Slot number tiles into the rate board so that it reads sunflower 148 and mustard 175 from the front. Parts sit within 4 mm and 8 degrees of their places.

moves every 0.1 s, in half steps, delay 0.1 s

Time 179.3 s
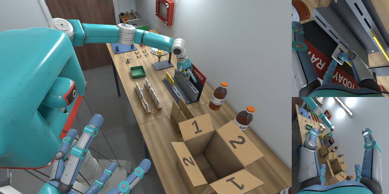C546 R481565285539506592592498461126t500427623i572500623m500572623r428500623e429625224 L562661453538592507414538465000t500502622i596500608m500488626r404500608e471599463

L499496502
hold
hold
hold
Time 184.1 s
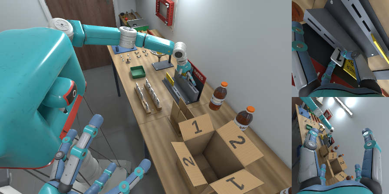C546 R481565285539506592592498461126t500427623i572500623m500572623r428500623e429625224 L562667453535594506413535465013t500509623i596500608m500483624r404500608e473601458

Lt500501500
L496482499
L493454496
L474448491
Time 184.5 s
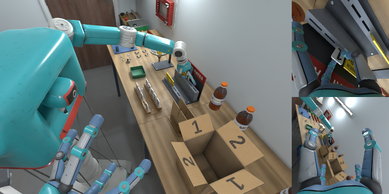C546 R481565285539506592592499461126t500427623i572500623m500572623r428500623e429625224 L561665453535594507413535466014t500510623i596500608m500482624r404500608e472600459

L439470479
L413494473500500500500
L407504471500500497500
L408510469501500496500
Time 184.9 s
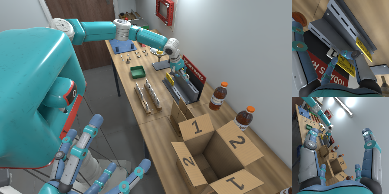C546 R481565285539506592592498461126t500427623i572500623m500572623r428500623e429625224 L547660449535593507413536465014t500510623i596500608m500482624r404500608e464597472

L409512468503500497500
L409514468503500497500
L408516469503502497500
L410518470e458516525
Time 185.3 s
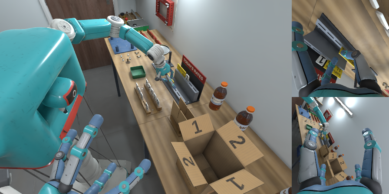C546 R481565285539506592592498461126t500427623i572500623m500572623r428500623e429625224 L530662443538592509414539466014t500510623i596500608m500482624r404500608e454597482

L412522470501500498500e462518520
L423522474
L440518481501500498500
L459514486
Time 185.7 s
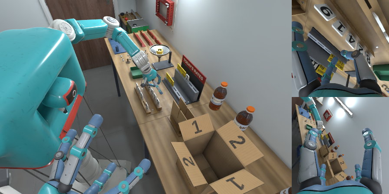C546 R481565285539506592592498461126t500427623i572500623m500572623r428500623e429625224 L510668437540591510415541467014t500510623i596500608m500482624r404500608e446599487

L477512491
L487508494
L493504496
hold
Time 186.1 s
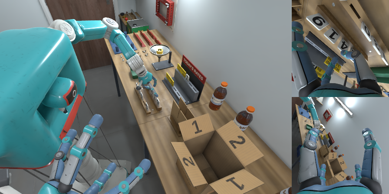C546 R481565285539506592592498461126t500427623i572500623m500572623r428500623e429625224 L505670435540591510415541467014t500510623i596500608m500482624r404500608e444601487

hold
hold
L497516500
L497536500
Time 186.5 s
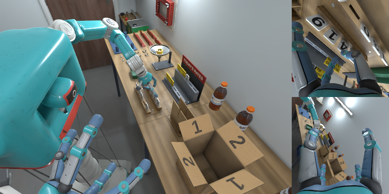C546 R481565285539506592592498461126t500427623i572500623m500572623r428500623e429625224 L505671435540591510415541467014t500510623i596500608m500482624r404500608e443602487

L499538502499500502500
L500530500
L500516500
hold
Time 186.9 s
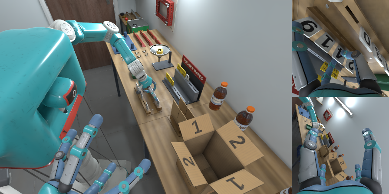C546 R481565285539506592592498461126t500427623i572500623m500572623r428500623e429625224 L504679435539591509415540467014t500510623i596500608m500482624r404500608e443606486

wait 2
Lt500490496m500506500
hold
Lt500493497m500507499
Lm500508498
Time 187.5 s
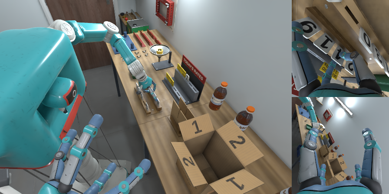C546 R481565285539506592592498461126t500427623i572500623m500572623r428500623e429625224 L504679435539591509415540467004t500503620i596500608m500486624r404500608e443606485

Lt500498499m500508498
Lt500497499m500508498
L498498499m500509496
Lt500496499m500509496
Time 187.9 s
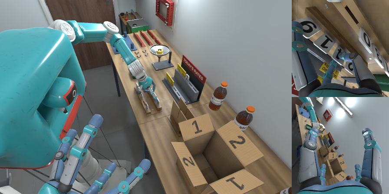C546 R481565285539506592592498461126t500427623i572500623m500572623r428500623e429625224 L504679435540591509415540467000t500502620i596500608m500489624r404500608e443606486

hold
Lt500495498
hold
hold
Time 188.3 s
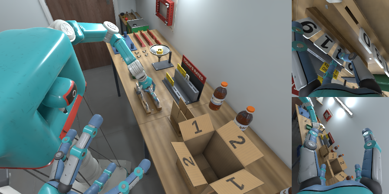C546 R481565285539506592592498461126t500427623i572500623m500572623r428500623e429625224 L504679435540591509415540467000t500501621i596500608m500489625r404500608e443606485

L500466500
L506436502
L537428505
L567438507498500499500
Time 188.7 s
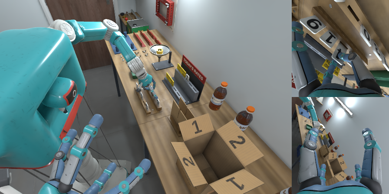C546 R481565285539506592592498461126t500427623i572500623m500572623r428500623e429625224 L505674435539591509415540467000t500501621i596500608m500489625r404500608e444602487

L587452511
L595464512
L597470512501500498500
L599474513
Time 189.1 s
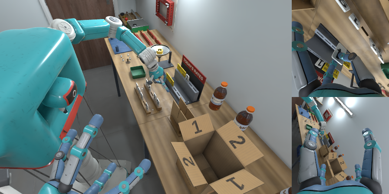C546 R481565285539506592592498461126t500427623i572500623m500572623r428500623e429625224 L523662437540591509415540466000t500501621i596500608m500489625r404500608e452598483

L599480513500500497500
L600484512500500497500
L599486513
L595490512501500498500
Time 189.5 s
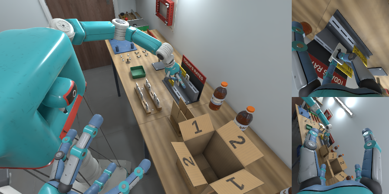C546 R481565285539506592592498461126t500427623i572500623m500572623r428500623e429625224 L546658440541591509415541467000t500501621i596500608m500489625r404500608e463597473

L577498511
L556506511
L530510507
L510512503
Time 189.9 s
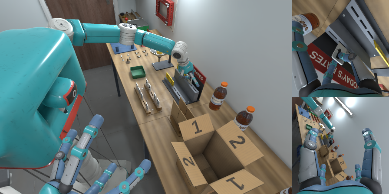C546 R481565285539506592592499461126t500427623i572500623m500572623r428500623e429625224 L563658442541591509415542467000t500501621i596500608m500489625r404500608e473597459

L502508501
hold
L499498502
hold
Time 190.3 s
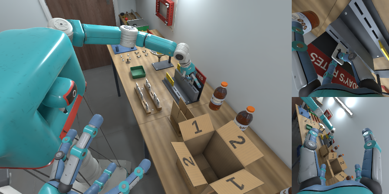C546 R481565285539506592592498461126t500427623i572500623m500572623r428500623e429625224 L565660442541591509415542467000t500501621i596500608m500489625r404500608e474598457

hold
hold
L499500502500500503500
L500502503499498507500
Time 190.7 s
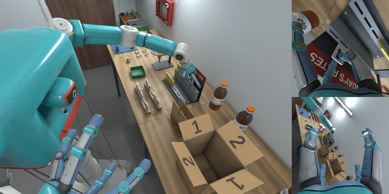C546 R481565285539506592592498461126t500427623i572500623m500572623r428500623e429625224 L565660442541591510416542467000t500501621i596500608m500489625r404500608e474598457

L500500500499498507500
L500498500499500507500
L500498500
hold
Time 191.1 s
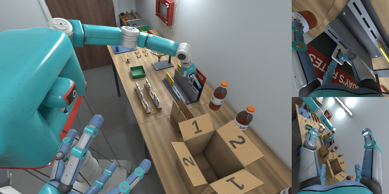C546 R481565285539506592592498461126t500427623i572500623m500572623r428500623e429625224 L565661442537592510414538466000t500501621i596500608m500489625r404500608e476598453

hold
hold
hold
L499498502
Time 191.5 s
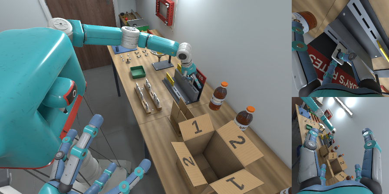C546 R481565285539506592592498461126t500427623i572500623m500572623r428500623e429625224 L566661442536593509413537466000t500501621i596500608m500489625r404500608e477598452

L499500502
L498504499
L498506499
L497506500
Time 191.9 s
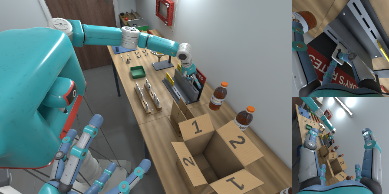C546 R481565285539506592592498461126t500427623i572500623m500572623r428500623e429625224 L566662442536593509413537466000t500501621i596500608m500489625r404500608e477598452

L497508500
L497508500
L500508500
L500508500
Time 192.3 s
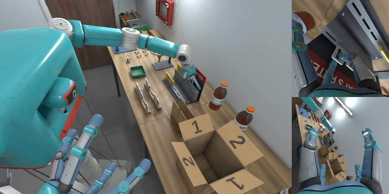C546 R481565285539506592592498461126t500427623i572500623m500572623r428500623e429625224 L566664442536593509413537466000t500501621i596500608m500489625r404500608e477599451

L498506499
L497504500
hold
hold
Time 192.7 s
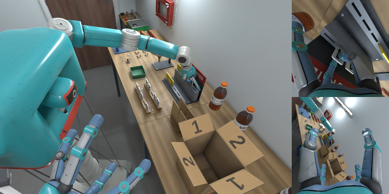C546 R481565285539506592592498461126t500427623i572500623m500572623r428500623e429625224 L566666442536593509413537466000t500501621i596500608m500489625r404500608e477600450

Lt500504500m500494500
Lt500507500
Lt500509500m500494500
Lt500505501m500495500
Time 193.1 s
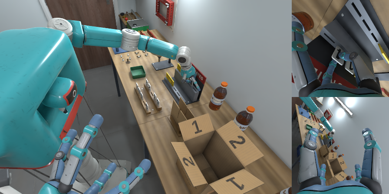C546 R481565285539506592592498461126t500427623i572500623m500572623r428500623e429625224 L566666442536593509413537466005t500505621i596500608m500486624r404500608e477600450

Lm500498499
Lt500500501
Lt500500501
hold
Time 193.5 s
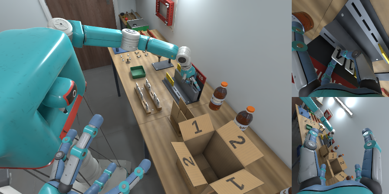C546 R481565285539506592592498461126t500427623i572500623m500572623r428500623e429625224 L566666442536593509413537466014t500510622i596500608m500482624r404500608e477600450

hold
L494468500
L485444503
L453454510
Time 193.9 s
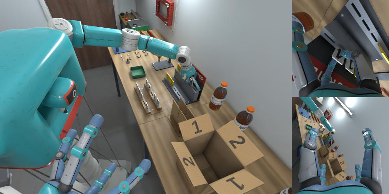C546 R481565285539506592592499461126t500427623i572500623m500572623r428500623e429625224 L565664442536593509413537466014t500510623i596500608m500482624r404500608e476599452

L419482515e442500593
L404498521
L405504519501500498500
L406508518503500500500
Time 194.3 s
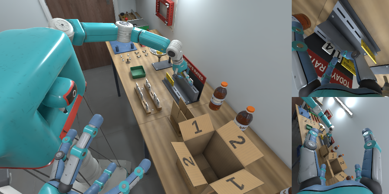C546 R481565285539506592592498461126t500427623i572500623m500572623r428500623e429625224 L550659446536593510414537466014t500510623i596500608m500482624r404500608e466597470

L405510516503502500500
L405512519503502500500
L405514519503500500500
L407516520504500498500
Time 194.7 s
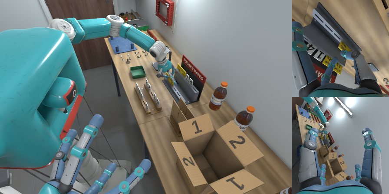C546 R481565285539506592592498461126t500427623i572500623m500572623r428500623e429625224 L530661450537592512414539467014t500510623i596500608m500482624r404500608e452595484

L408518522
L410518523503502500500
L414520521
L427520514
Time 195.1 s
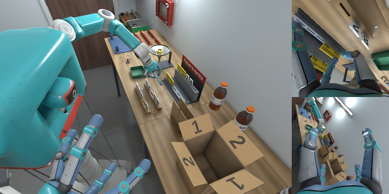C546 R481565285539506592592498461126t500427623i572500623m500572623r428500623e429625224 L512665455538591514414540468014t500510623i596500608m500482624r404500608e438591493

L445518506
L466512500
L483508499
L493506499
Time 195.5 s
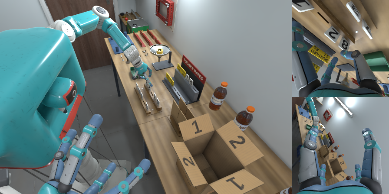C546 R481565285539506592592498461126t500427623i572500623m500572623r428500623e429625224 L497670457538591514414541469014t500510623i596500608m500482624r404500608e430589496

L497502497
hold
hold
L498518499
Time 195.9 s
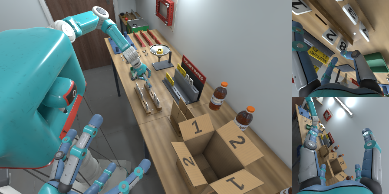C546 R481565285539506592592498461126t500427623i572500623m500572623r428500623e429625224 L496671457538591514414540469014t500510623i596500608m500482624r404500608e430590496

L498538499
L500540500501500498500
L500530500
L497516500
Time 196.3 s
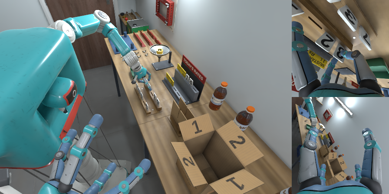C546 R481565285539506592592498461126t500427623i572500623m500572623r428500623e429625224 L496678457538591514414541469014t500510623i596500608m500482624r404500608e431594495

hold
hold
L500498500
Lt500491497m500506500
hold
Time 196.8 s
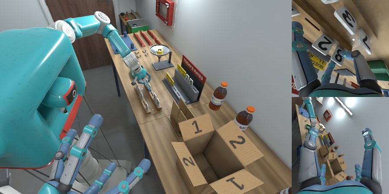C546 R481565285539506592592498461126t500427623i572500623m500572623r428500623e429625224 L496680457539591514414541469014t500510623i596500608m500482624r404500608e431596494

Lm500506500
Lm500508498
Lt500498499m500508498
Lt500497498m500509497
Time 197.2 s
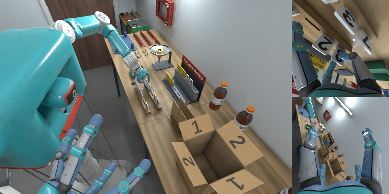C546 R481565285539506592592498461126t500427623i572500623m500572623r428500623e429625224 L496680457539591514414541469001t500502620i596500608m500487624r404500608e431596494

Lm500509497
hold
hold
Lt500496497
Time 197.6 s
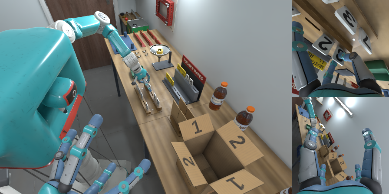C546 R481565285539506592592498461126t500427623i572500623m500572623r428500623e429625224 L496679457539591514414541469000t500502621i596500608m500489624r404500608e431596494

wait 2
L498468499
L504440498
L529432491
L555438478498500499500
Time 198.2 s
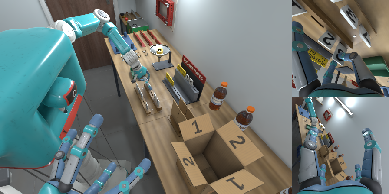C546 R481565285539506592592498461126t500427623i572500623m500572623r428500623e429625224 L497673457538591514414541469000t500502620i596500608m500489625r404500608e431592495

L575454474
L584468472
L588474470
L587476469
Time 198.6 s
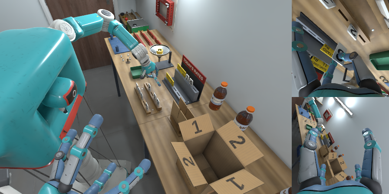C546 R481565285539506592592498461126t500427623i572500623m500572623r428500623e429625224 L509664452539591514414541469000t500502620i596500608m500489625r404500608e441593491

L588478467
L590480469
L590484469
L587488469
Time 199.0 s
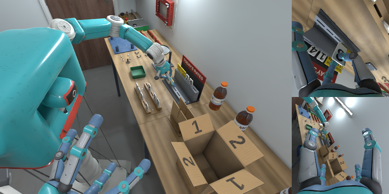C546 R481565285539506592592498461126t500427623i572500623m500572623r428500623e429625224 L532659444539591514414541469000t500502620i596500608m500489625r404500608e455596481

L588490467500500497500
L588490467
L587490469
L584492472
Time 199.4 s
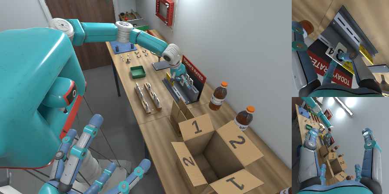C546 R481565285539506592592498461126t500427623i572500623m500572623r428500623e429625224 L552657437539591514415542469000t500502620i596500608m500489625r404500608e469598466

L569500477
L550508485
L525512495
L508512499
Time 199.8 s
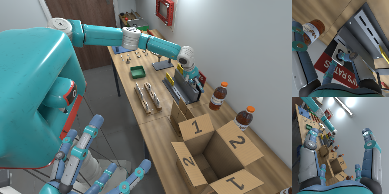C546 R481565285539506592592499461126t500427623i572500623m500572623r428500623e429625224 L568658431539591514415542469000t500502620i596500608m500489625r404500608e479597447

L502506501
L499502502
hold
hold
